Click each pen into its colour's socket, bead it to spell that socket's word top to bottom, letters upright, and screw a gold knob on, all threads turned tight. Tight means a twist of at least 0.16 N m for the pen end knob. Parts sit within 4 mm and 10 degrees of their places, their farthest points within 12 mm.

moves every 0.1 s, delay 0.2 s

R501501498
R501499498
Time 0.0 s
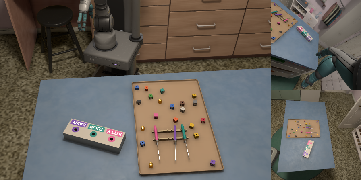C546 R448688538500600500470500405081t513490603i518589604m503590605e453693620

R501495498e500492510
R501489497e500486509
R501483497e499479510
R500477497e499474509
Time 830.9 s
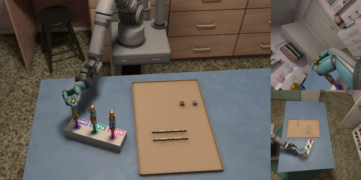C546 R446705434530504405404500470000t513536601i515542602m506538553e476650535

Ri499504501
R496501503500498500500t500498500
R498501502500498500500t500498500i500501499m500500501
R498501501500493500500t500496502i499504500m500499504
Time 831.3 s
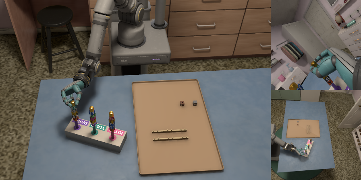C546 R445705435531504405405500469004t513528602i515550605m506538553e476650536

R498501501500487500500t500495502i498504500m500498506
R498501501500486500500i498504500m500499506
Rm500500503
Rm500500502
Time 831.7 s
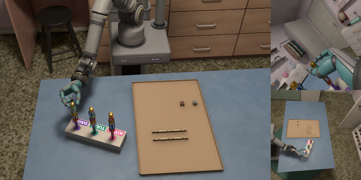C546 R444705435539504408408500461010t513523604i513555605m506536557e474650536

Ri500500501m500500502
hold
Rm499500502
hold
Rm500501501
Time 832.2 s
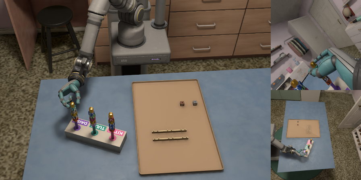C546 R444705436545504411411500455012t513522604i512557606m506536561e472651537

Rm500501501
Rt500500501
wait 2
Rt500501500
hold
Rt500502500i500497500
R499501499t500505500i501493500
Rt500505500
R498501500t500505500i500498500
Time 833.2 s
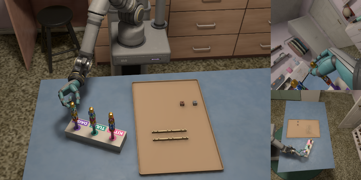C546 R444705436545504411411500455011t513523605i513556606m505537562e472651537

R499501500t500505500
Rt500503499i500494498
Rt501515494i503480493m500500498
Rt503526487i506470485m500500497
Rt504532482i507466480
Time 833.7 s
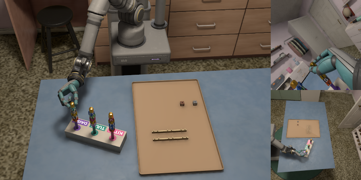C546 R444705435545504411411500455004t513528605i513552606m505537562e472651537

Rt504531483i507467481m500500497
Rt502518493i504481492m500500499
Rt500501500i500499500m500500501
Rt500498500i500501500
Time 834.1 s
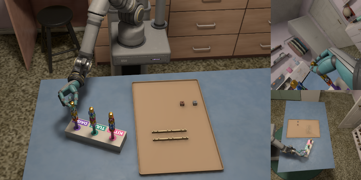C546 R444705435545504411411500455000t513531603i513550605m505537559e472651536

Rt500498500i500501500
Rt500498500i500501500
Rt500498500i500502500
Rt500496500i500503499
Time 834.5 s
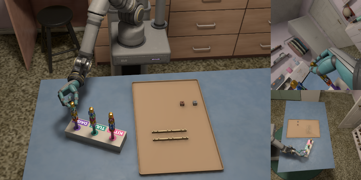C546 R444705435545504411411500455006t513527604i513553606m505537560e472651537

Rt500497500i500503499
Rt500499500
Rt500499500m500500501
hold
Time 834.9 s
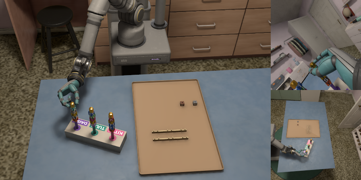C546 R444705436545504411411500455010t513524604i513556605m505537560e472651537

Rm500500501
Rm500500501
hold
R500502499500497499500
R499501499500491499500
R498501499500485500500
R497501499500481500500m500500501
R497502498500480500500
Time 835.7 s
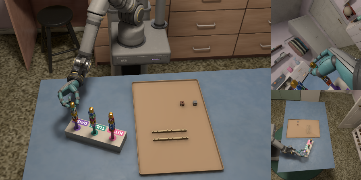C546 R444705435547503412412500453011t512523604i513557605m505537562e471651537

R497502498500479500500i500499500
R497502498500479500500
R497502498500479500500
R497502499501482500500
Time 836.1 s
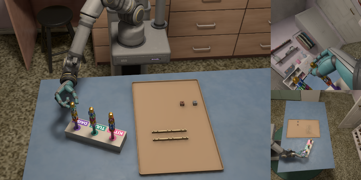C546 R444705435565503424424500435011t512523604i513557605m505537562e466655536

hold
R499502500
R501502500500498500500
hold
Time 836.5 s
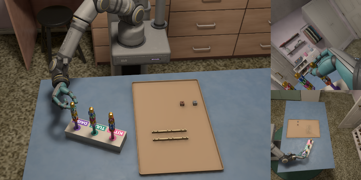C546 R443705435579503438438500421011t512523604i513556605m505537563e461660534

hold
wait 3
Rt500504500i500496500
R500500499
Rt500504500i500496500
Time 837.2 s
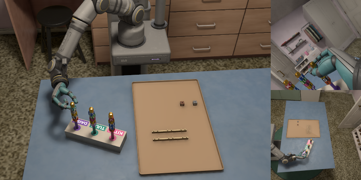C546 R444705435580503440440500420011t512523604i513556605m505537563e461661534

Rt500504500i500501500
Ri500501500
Rt500500501i500499500
R500501500t501511496i502487496m500500499
Rt503523489i504475489m500500497
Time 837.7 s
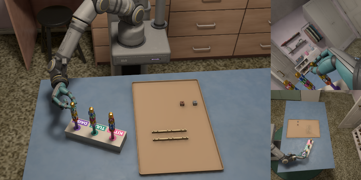C546 R443705435580503440440500420005t512528605i513553605m505537563e461661534

Rt504531483i506469483
Rm500500497
Rm500500497
hold
Rm500500497
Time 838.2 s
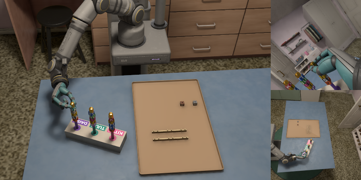C546 R444705435580503440440500420001t513531604i514551605m505537559e461661534

hold
hold
R500500501500506500500m500500498
R501501501500510500500
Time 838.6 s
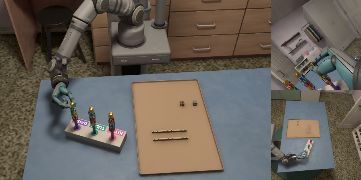C546 R444705435580503440440500420001t513531604i513551605m505537556e461661534

R501501502500510500500
R501501501m500501498
hold
hold
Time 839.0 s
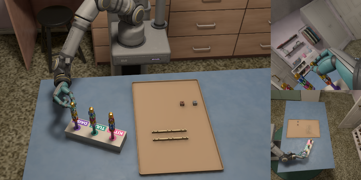C546 R444705435574504433433500426001t512531603i513551605m506537554e462658535

R500501500500501500500
hold
hold
hold
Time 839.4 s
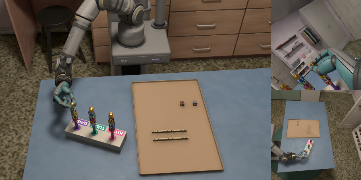C546 R444705435573503432432500427001t512531603i513551605m506538553e463658535

R500500501499506500500
R501500501500511500500
R501501501500511500500t505528485i506469482
hold
hold
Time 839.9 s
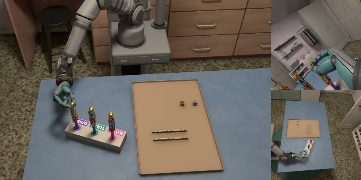C546 R444705435570503429428500430001t512531603i513552605m506538553e464657535

hold
hold
R500501501500505500500
R501501502500508500500
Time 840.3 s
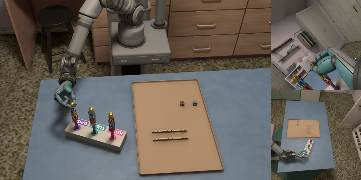C546 R444705435566503425425500434001t513531603i513552605m506538553e465655536

R501501501500508500500
R501501501
hold
hold
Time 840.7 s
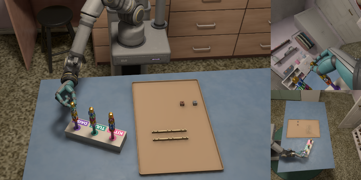C546 R444705435560503420420501440001t513531603i513552605m506538553e467654537

hold
R500500501500505500500
R501500501500508501500
R501501501500508501500
hold
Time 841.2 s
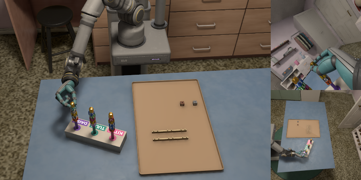C546 R444705435559503419419501441001t513531603i513552605m506538553e467653537

hold
hold
hold
hold
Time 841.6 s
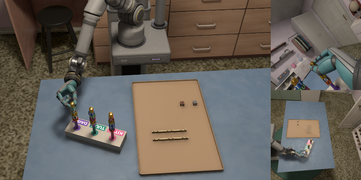C546 R444705435553504415415500447001t513531603i513552605m506538553e469652537

hold
R499500500
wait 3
R500500501499506500500
R501500501499511500500
R502500502500511500500
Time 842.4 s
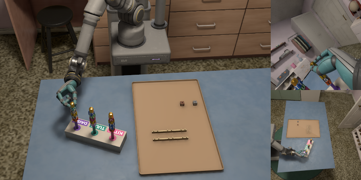C546 R444705435553504415415500447001t513531603i513551605m506538553e469652537

R501500501
hold
Rt505527486
hold
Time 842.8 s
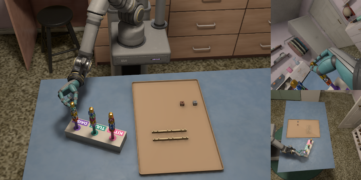C546 R444705436545504411411500455001t512531603i513552605m506538553e471651537

hold
R501500501499506500500
R502500501499511500500
R502500501499511500500
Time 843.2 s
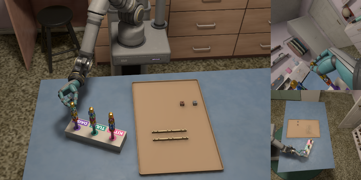C546 R444705435544504410410500456001t512531603i513551605m506538553e471651537

hold
hold
hold
hold
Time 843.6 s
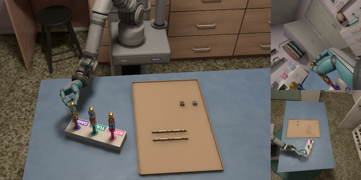C546 R444705435535503406406500465001t512531603i513552605m506538553e474650537

hold
R500500501500506500500
R501500501500511500500
R502500501500511500500
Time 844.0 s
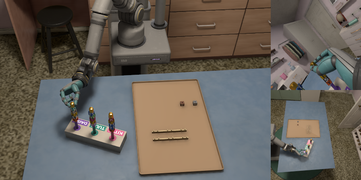C546 R444705435534503406406500466001t512531603i513551605m506538553e474650537

hold
hold
hold
hold
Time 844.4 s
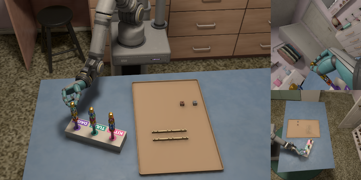C546 R444705436525503403403500475001t512531603i513551605m506538553e476649536

hold
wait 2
R500499501500506500500
R501500501500511500500
R502500501500511500500
